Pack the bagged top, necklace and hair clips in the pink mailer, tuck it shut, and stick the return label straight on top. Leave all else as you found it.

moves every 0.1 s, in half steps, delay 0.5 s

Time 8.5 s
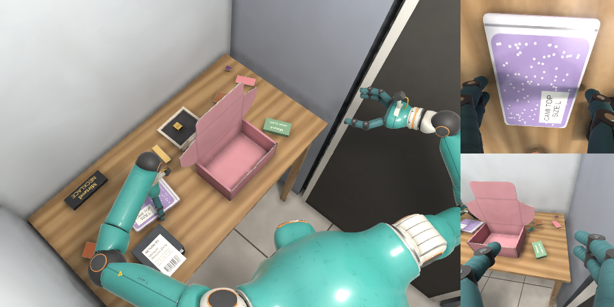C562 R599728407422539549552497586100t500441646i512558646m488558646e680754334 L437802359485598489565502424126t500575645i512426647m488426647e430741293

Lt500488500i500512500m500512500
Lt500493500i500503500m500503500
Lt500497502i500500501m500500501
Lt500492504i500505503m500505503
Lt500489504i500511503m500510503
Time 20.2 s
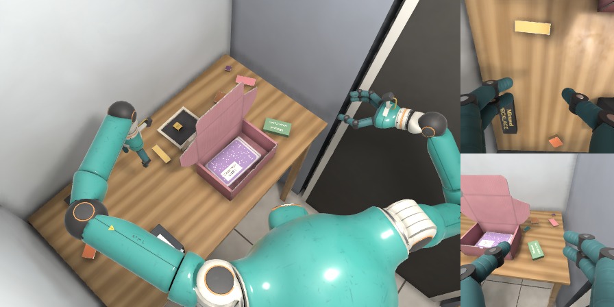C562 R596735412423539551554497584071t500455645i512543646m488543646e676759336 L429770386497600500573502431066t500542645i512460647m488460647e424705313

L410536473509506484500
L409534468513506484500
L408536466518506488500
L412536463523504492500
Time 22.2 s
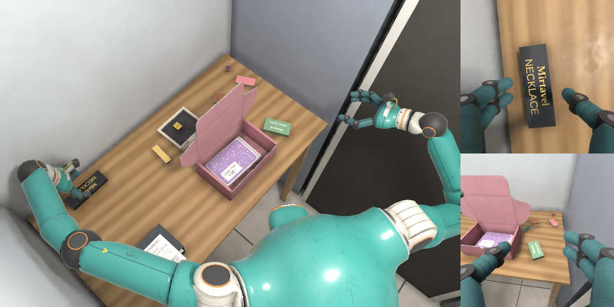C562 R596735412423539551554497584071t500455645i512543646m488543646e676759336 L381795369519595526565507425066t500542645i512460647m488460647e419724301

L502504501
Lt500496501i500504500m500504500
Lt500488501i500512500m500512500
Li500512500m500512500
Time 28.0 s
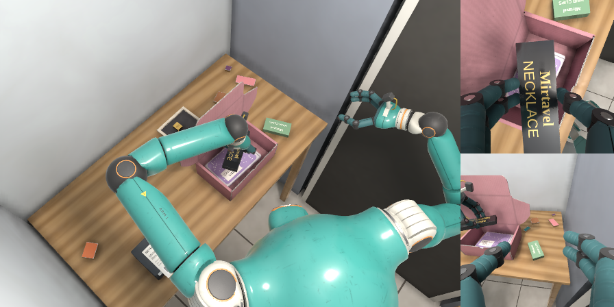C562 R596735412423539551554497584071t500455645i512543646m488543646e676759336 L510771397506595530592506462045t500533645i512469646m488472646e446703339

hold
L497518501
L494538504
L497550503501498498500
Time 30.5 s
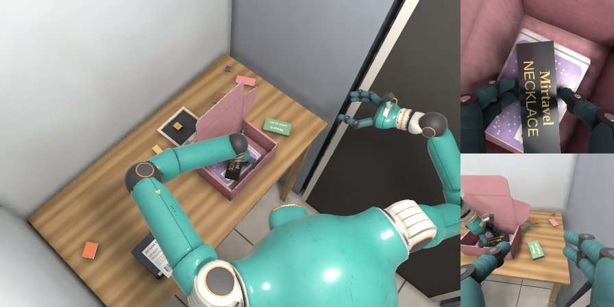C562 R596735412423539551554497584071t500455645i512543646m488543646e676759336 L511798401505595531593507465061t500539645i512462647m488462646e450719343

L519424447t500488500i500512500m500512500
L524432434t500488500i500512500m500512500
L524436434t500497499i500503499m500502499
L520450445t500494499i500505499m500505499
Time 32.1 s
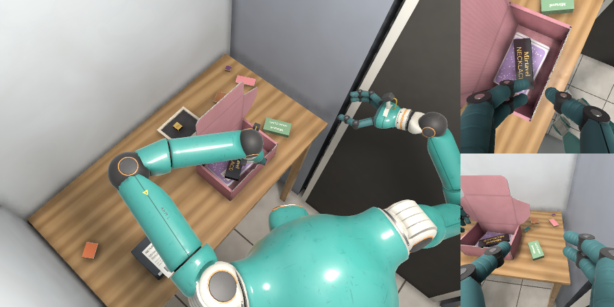C562 R595735412423539550554497584071t500455645i512543646m488543646e676759336 L517762381505595531594506466025t500521645i512480647m488479646e446697337

Li500499500 B460486569
B461487566
B465488559
B472490549
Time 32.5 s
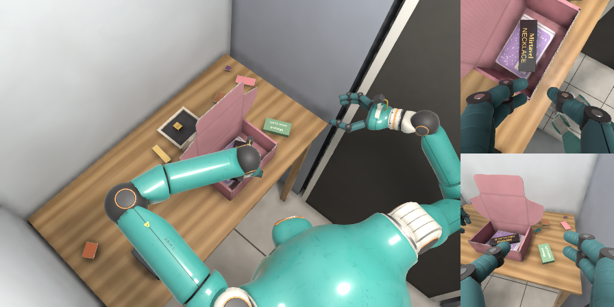C562 R585735406416539539541497591071t500455645i512543646m488543646e676759343 L512762364500595532598506480026t500522645i512480646m488479646e449697310

B480493535
B489496519
hold
hold
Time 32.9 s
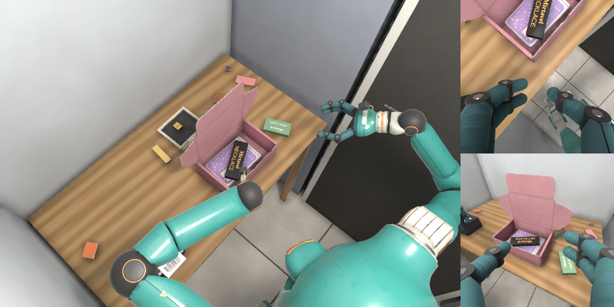C562 R573735396410539521522497598071t500455645i512543646m488543646e675759353 L510761341494595531600506500026t500522645i512479646m488479646e458697275

hold
hold
hold
hold
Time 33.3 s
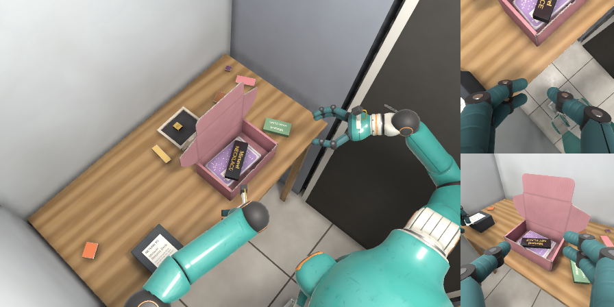C562 R570735393409539515515497599071t500455645i512543646m488543646e674759357 L511762333492595531600507507026t500522645i512479646m488479646e463697263

hold
R496520516501500498500
R493544534501500496500
R489562549501500496500
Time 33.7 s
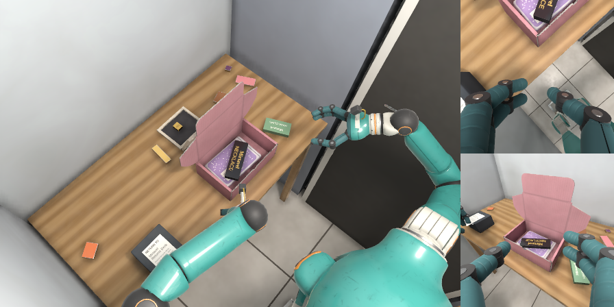C562 R569735393409539515515497599071t500455645i512543646m488543646e674759357 L510762333492595531600507507026t500522645i512479646m488479646e463697264

R486574561502502494500
R485580565504502491500
R486582563504502489500
R484582562503502486500
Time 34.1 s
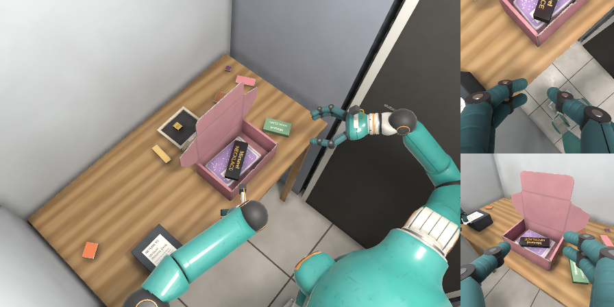C562 R569740397410540515515496599071t500455645i512543646m488543646e673760356 L510762333492595531600506507026t500522645i512479646m488479646e463697264

R484580562502504484500
R482578562502504479500
R482580562501504475500
R482578562500506472500
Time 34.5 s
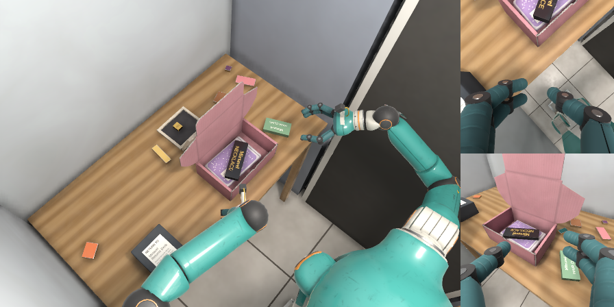C562 R565757410412545516515494599071t500455645i512543646m488543646e668763358 L510762333492595531600507507026t500522645i512479646m488479646e463697264

R483574560500506474500
R486562551500504478500
R490544535500504483500
R495522517
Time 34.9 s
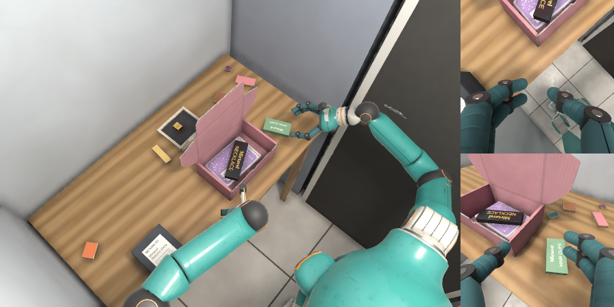C562 R561775424420557518516490598071t500455645i512543646m488543646e661763365 L511762333492595531600507507026t500522645i512479646m488479646e463697264

hold
R500500500
hold
R497504501
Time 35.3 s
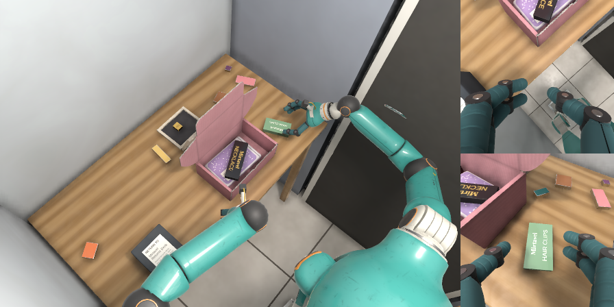C562 R558789435431569520517488598071t500455645i512543646m488543646e651761372 L510762333492595531600507507026t500522645i512479646m488479646e463697264

R488520502
R480538503
R477544504
R479538504
R483532504503498499500
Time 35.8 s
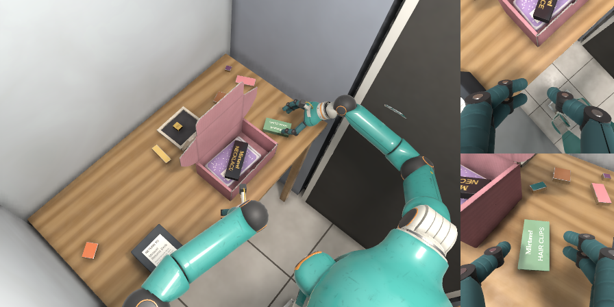C562 R558790436432570521517488598071t500455645i512543646m488543646e651761372 L511762333492595531600506507026t500522645i512479646m488479646e463697264

R488528504
R493516501500500500500
hold
R500500500
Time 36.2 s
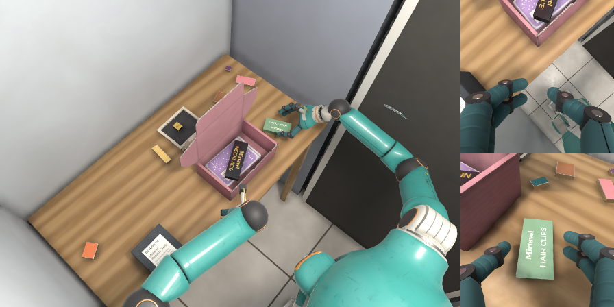C562 R554798436432570521517488598071t500455645i512543646m488543646e646765372 L510762333492595531600506507026t500522645i512479646m488479646e463697264

Rt500504500i500496500m500496500
Rt500512500i500488500m500488500
Rt500512500i500488500m500488500
Rt500501500i500499500m500499500
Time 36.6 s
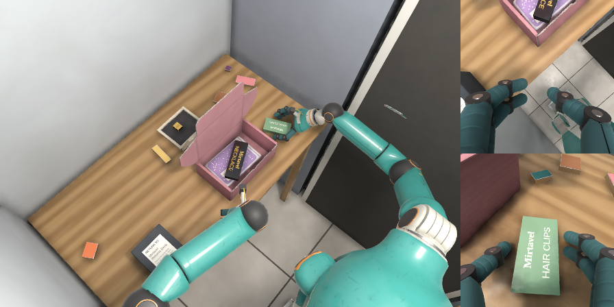C562 R552802437432570521516487598071t500455645i512543646m488543646e643766371 L510762333492595531600506507026t500522645i512479646m488479646e463697264

Rt500504500i500497500m500497500
Rt500508499i500495499m500494499
Rt500513498i500490499m500490499
Rt500510498i500493499
Rt500510498i500493499m500487498
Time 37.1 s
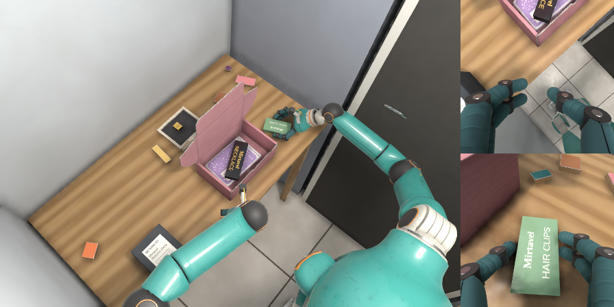C562 R552802437432570521516487598052t500465645i512533646m488534647e643766371 L510762333492595531600506507026t500522645i512479646m488479646e463697264

Rt500510498m500486498
hold
R500496500i500498500m500485498
R500478500
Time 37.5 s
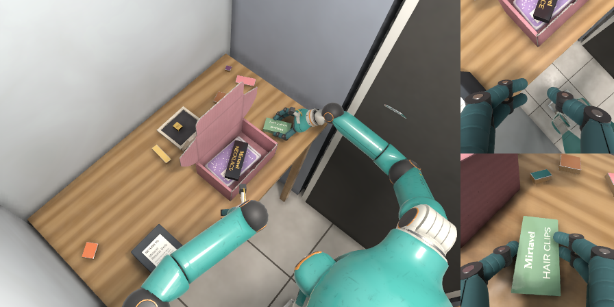C562 R552802437432570521516487598045t500469645i512527646m488535647e643766371 L510762333492595531600506507026t500522645i512479646m488479646e463697264

R498456499t500509498m500487498
R494438498500504500500t500508499i500501500m500488498
R490428492500510500500t500506499i500502500m500489498
R477422482500516500500m500490498
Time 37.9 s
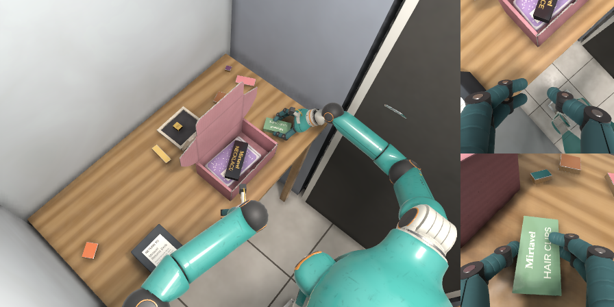C562 R552802437432570521516487598043t500469645i512523645m488535647e644766371 L510762333492595531600506507026t500522645i512479646m488479646e463697264

R460422471500522500500t500505499i500502501
R444436456500524500500t500506499
R436454444500526500500t500507499m500488498
R434474433497524501500i500499500
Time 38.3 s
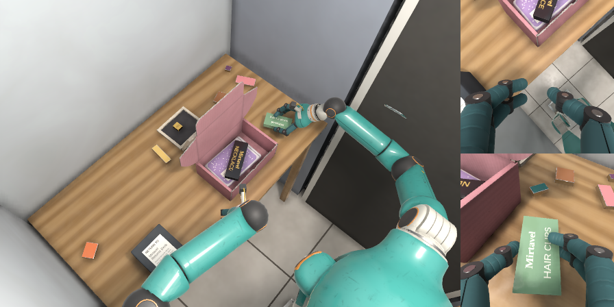C562 R551790436433570523520487597043t500469645i512523645m488534647e645762374 L510762333492595531600506507026t500522645i512479646m488479646e463697264

R432488428497520501500t500508498
R433500426500516500500m500489498
R433504426500516500500t500507499m500490499
R432510428500514500500t500506499i500501500
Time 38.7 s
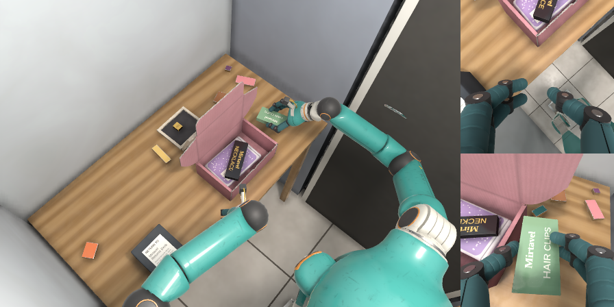C562 R540776428438570535537486592044t500468646i512525646m488534647e639761377 L511762333492595531600506507026t500522645i512479646m488479646e463697264

R433514430500512500500m500490498
R444514441500510500500t500505499e438516484
R459510458500508500500m500491498
R478506478t500506499m500490498
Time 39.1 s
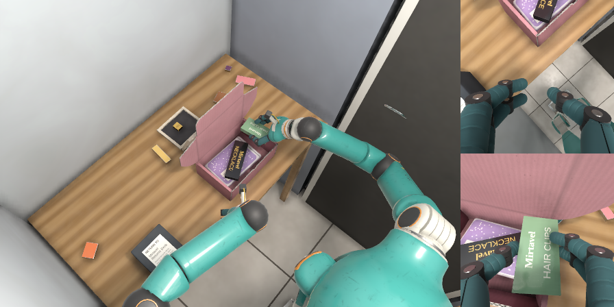C562 R526775412444570544550487586044t500469645i512524646m488534647e624767375 L511762333492595531600507507026t500522645i512479646m488479646e463697264

Rt500508498i500499499m500489498
Rt500509498m500488498
Ri500498500
Rt500509498m500487498
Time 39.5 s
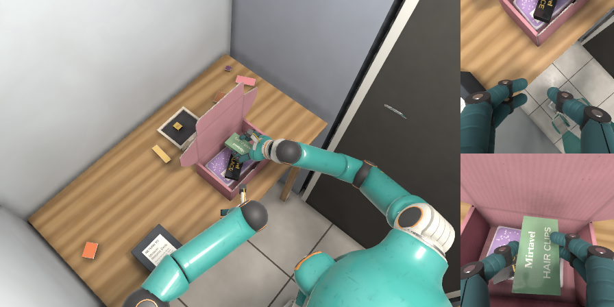C562 R513777400448570548557487581045t500468646i512525646m488534647e610771372 L510762333492595531600506507026t500522645i512479646m488479646e463697264

Ri500499500
Rm500488498
R501502503t500508499m500489498
R499502502500502500500t500507499i500501500
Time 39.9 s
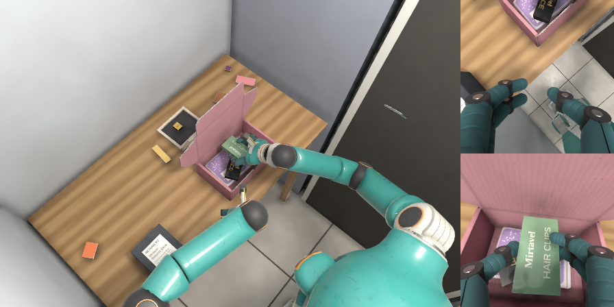C562 R512778399448570548557487581043t500468645i512523646m488534647e609771371 L511762333492595531600506507026t500522645i512479646m488479646e463697264

Ri500502500m500490498
Rt500506499
hold
R500510500t500507499m500489498
R501530498t500508498i500499500m500488498
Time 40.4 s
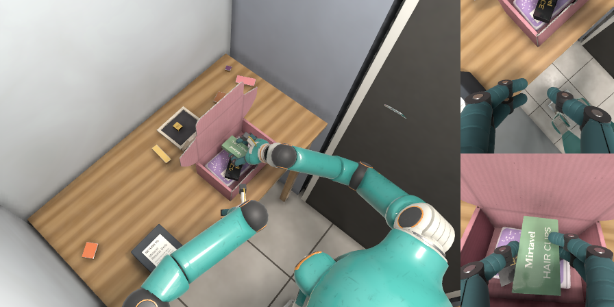C562 R513778399448570549558487581043t500468646i512523645m488534647e609771371 L511762333492595531600506507026t500522645i512479646m488479646e463697264

R501548498t500509498m500487498
R501552498499498502500
R502548501m500488498
R500536500e512508492
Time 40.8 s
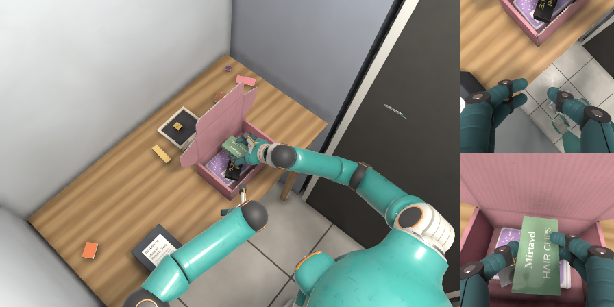C562 R512779399448570549558487580044t500468646i512525645m488534647e609772371 L510762333492595531600506507026t500522645i512479646m488479646e463697264

R500522500t500504499m500494499
R500510500t500499500m500499500
Rt500498500i500502500m500501500
R500500500t500498500i500503500m500503500
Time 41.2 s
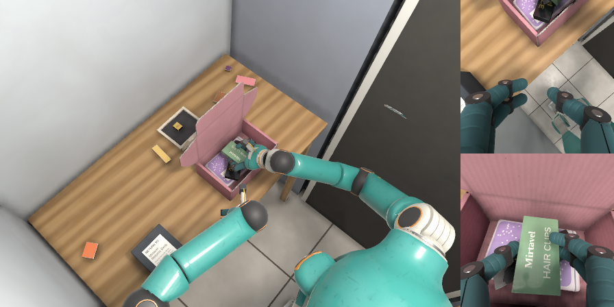C562 R513789399447570548557488581043t500468646i512524645m488534647e613776367 L510762333492595531600506507026t500522645i512479646m488479646e463697264

Rt500497500i500505500m500504500
Rt500493500i500513501m500508500
Rt500492500i500514501m500506500
Rm500502500
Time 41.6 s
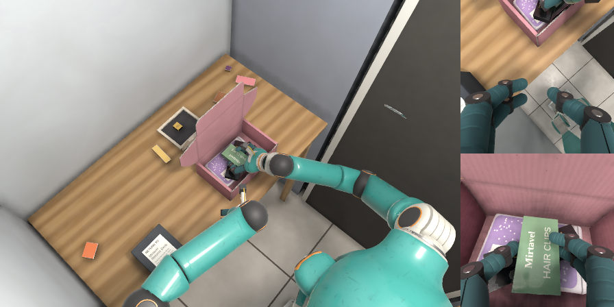C562 R512792399447570548557488581046t500466646i512524645m488535647e614777366 L510762333492595531600506507026t500522645i512479646m488479646e463697264

hold
Rt500499500
hold
Ri500501500
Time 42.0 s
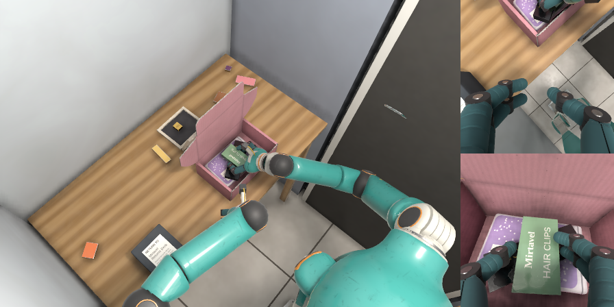C562 R512792399447570548557488581061t500460646i512535646m488542647e614777366 L510762333492595531600506507026t500522645i512479646m488479646e463697264

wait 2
R500472500
R500446500
R500438500
R500446500
R499468502
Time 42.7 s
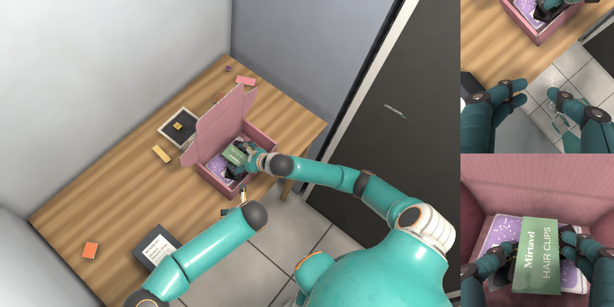C562 R512792399447570548557488581066t500458646i512540646m488542647e614777366 L511762333492595531600506507026t500522645i512479646m488479646e463697264

R500490500
hold
hold
hold
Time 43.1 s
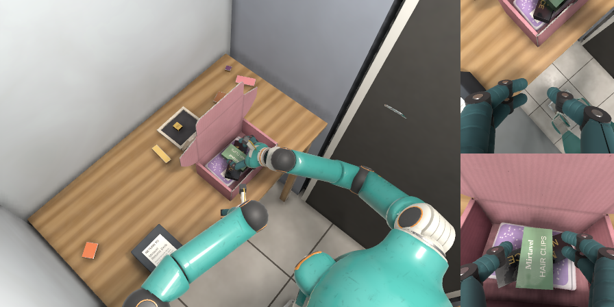C562 R513780399447570548557488581066t500458646i512540646m488542647e610773370 L510762333492595531600506507026t500522645i512479646m488479646e463697264

Le495536502
Le490572504
Re500496504 Le493586506
Le499588508
L499498502e507586509
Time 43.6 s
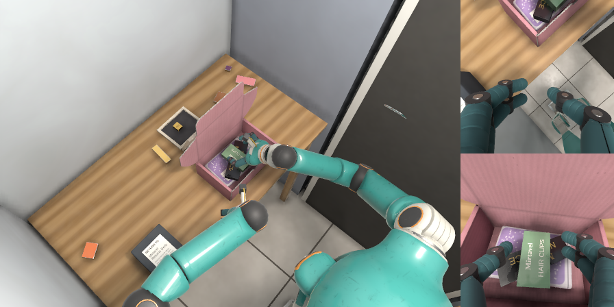C562 R513779399447570548557488581066t500458646i512540646m488542647e610773370 L510762333492595531600506507026t500522645i512479646m488479646e463697264

L502500501e513588512
Le519588512
L500500500e525588514
Le531584514
